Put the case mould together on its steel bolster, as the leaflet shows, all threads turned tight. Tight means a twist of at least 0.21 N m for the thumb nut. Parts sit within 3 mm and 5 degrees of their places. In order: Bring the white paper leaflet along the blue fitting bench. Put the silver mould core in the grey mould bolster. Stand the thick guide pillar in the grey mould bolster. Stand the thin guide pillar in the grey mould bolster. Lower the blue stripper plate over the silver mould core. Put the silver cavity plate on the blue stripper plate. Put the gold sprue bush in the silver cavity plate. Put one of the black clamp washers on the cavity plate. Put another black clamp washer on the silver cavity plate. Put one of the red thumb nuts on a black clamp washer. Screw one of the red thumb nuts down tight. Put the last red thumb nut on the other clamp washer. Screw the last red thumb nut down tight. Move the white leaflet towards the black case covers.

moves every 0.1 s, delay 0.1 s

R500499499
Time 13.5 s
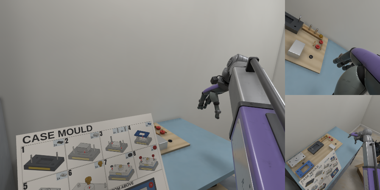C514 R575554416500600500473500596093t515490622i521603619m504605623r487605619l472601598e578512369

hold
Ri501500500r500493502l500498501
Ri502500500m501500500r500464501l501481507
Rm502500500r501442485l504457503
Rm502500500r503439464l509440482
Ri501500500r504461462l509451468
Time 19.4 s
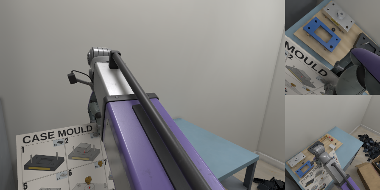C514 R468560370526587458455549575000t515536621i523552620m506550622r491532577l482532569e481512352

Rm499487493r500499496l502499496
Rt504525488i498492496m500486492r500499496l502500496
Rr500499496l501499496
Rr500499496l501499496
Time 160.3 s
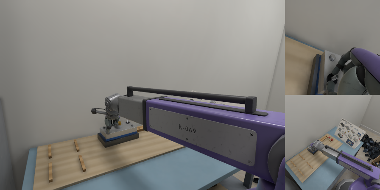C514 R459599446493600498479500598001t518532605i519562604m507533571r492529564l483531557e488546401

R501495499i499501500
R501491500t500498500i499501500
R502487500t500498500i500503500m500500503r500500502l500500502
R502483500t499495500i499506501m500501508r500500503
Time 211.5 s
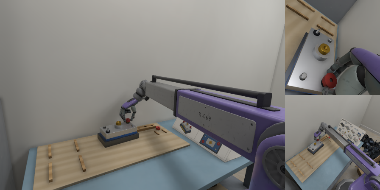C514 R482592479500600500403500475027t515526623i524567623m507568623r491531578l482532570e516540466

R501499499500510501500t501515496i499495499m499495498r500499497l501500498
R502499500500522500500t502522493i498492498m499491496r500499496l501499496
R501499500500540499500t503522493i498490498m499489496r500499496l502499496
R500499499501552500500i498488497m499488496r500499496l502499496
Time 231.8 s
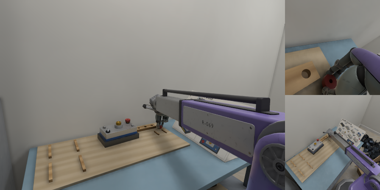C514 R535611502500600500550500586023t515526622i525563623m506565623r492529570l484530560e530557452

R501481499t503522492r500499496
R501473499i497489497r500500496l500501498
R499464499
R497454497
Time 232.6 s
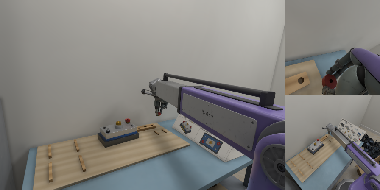C514 R529585498500600500539500592023t516527622i524564623m506565623r492528565l483531557e529536448

R464493474500468501500
R461497471500467501500
R460499471500467501500
R460500471500467501500
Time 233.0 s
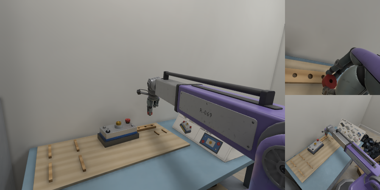C514 R514583487501600500495500600023t515527622i525563623m506565623r492529565l483531556e527532437

R460500470500466501500
R460500470500466501500
R460499470499466501500
R460499471499467501500
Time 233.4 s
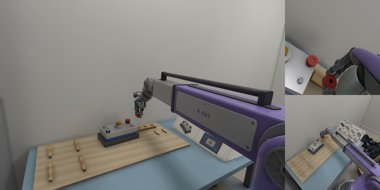C514 R497583475501600501449500586023t515527622i525563623m506565623r492529565l483531556e523532430

R460500471499467501500
R460500471499467501500
R460500470499466501500
R460500470499466501500
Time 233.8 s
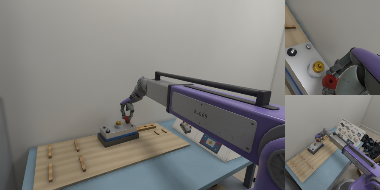C514 R480583463501600501415500553023t515527622i525563623m506565623r492529565l483531556e516532428

R460500471499467501500
R461499471499468501500
R468503476499471500500
R479510484499475500500
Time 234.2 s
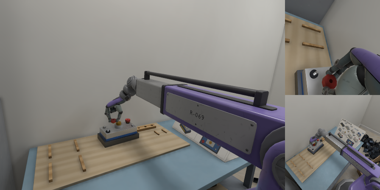C514 R463583451501600501400501509023t515527622i525563623m506565623r492529565l483531556e504532429

R489511492499483501500
R496506497499492501500
hold
R502499499
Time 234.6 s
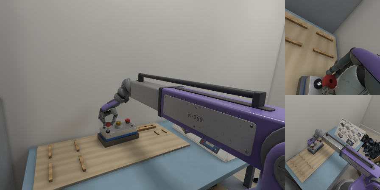C514 R458586448500600500401500488023t515527622i525563623m506565623r492529565l483531556e497535433

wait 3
R501499498
R501499496
R502499495
R502499494
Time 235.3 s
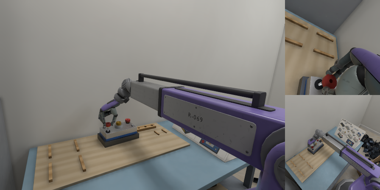C514 R458587448500600500401500489023t515527622i525563623m506565623r492529565l483531556e498535432

R501501495t503521493i497488497r500500498
R501503497
R502504499
R502504500
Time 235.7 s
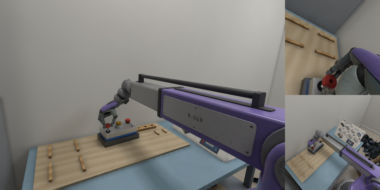C514 R458588446500600500401500489023t515527622i524564623m506565623r492529565l483531556e498536431

R501504500
R501504499
R501504499
R501504499
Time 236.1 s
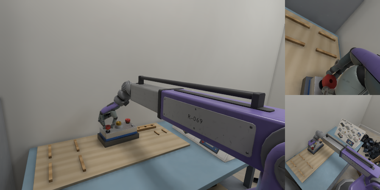C514 R459590446500600500401500489023t516527622i524564623m506565623r492529564l483531556e498538431

R501503499
R501501499
R501499499
hold
R501499499
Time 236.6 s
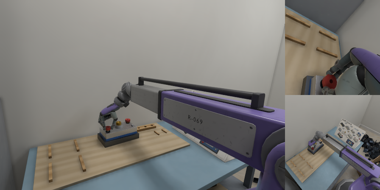C514 R459591446500600500401500489023t515526622i524563623m506565622r492529564l483531556e498539431

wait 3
R501499499500509500500
R501499498500521500500
R501499498500535500500
R500499499501546500500
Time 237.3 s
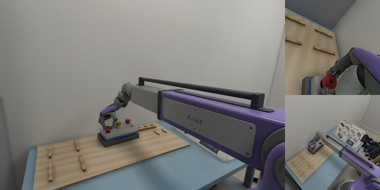C514 R459591446500600500400500502023t515527622i524563623m506565623r492529564l483531556e498539427

R501499499501552500500
R501499499501554500500
R501499499501554500500
R501499499501553500500
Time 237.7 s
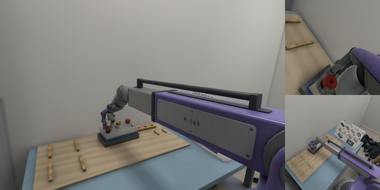C514 R458591447501600499426501567023t514527622i524563623m506565623r492529564l483531556e495539410

R501499499501553500500
R501499499501554500500
R501499499501554499500
R501499499500554499500
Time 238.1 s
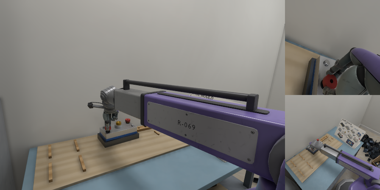C514 R459591447499600499492501600023t514527622i524563623m506566623r492529564l483531556e481539401

R501499499500553499500
R501499499500554499500
R501499498500553499500
R501499498500553499500
